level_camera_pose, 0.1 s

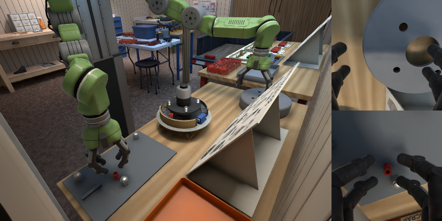R -178 397 362, 1 100 0, 90 -1 43, 28, tips 19 -22 147, 18 22 147, -18 22 147, -18 -22 147. L 395 367 773, 0 100 1, 76 0 -65, 110, tips 19 63 147, 18 -63 146, -18 -63 146, -18 63 146. Base. Camera 450, -3 53 85, 100 5 0
R455599340501600500590499543028t500500500i500500500m500500500r500500500 L599592443500600501576500435110t500500500i500500500m500500500r500500500 B500500500

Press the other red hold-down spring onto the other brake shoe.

R456599341501600500590499543028t500499500 L599592443500600501576500435109t500499500
